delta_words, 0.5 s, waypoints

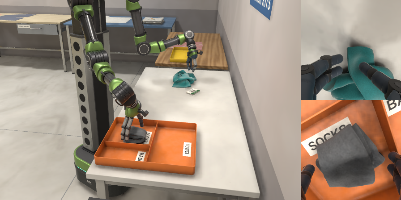R -80 713 1162, 0 100 -3, -51 -2 -86, 126, tips 0 -73 145, 12 72 146, -12 72 146. L 304 686 1983, 0 100 0, 34 0 -94, 27, tips 0 23 146, 12 -22 147, -12 -22 146. Base. Camera 762, 0 43 90, 100 0 0

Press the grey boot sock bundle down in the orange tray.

R down 29 tipaway 2 cw 1t500500500i500500500m500500500 L right 0 close 1t500500500i500500500m500501500
